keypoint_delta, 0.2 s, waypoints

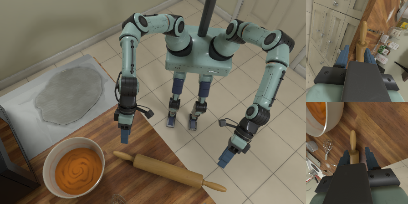R -104 850 351, -10 88 -46, 8 47 88, 46. L 278 876 256, -48 66 -57, -35 -75 -56, 46. Camera 955, 1 86 51, 100 -1 0

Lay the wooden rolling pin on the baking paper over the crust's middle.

R501519481477492497498498490 L488519481510481481493488481
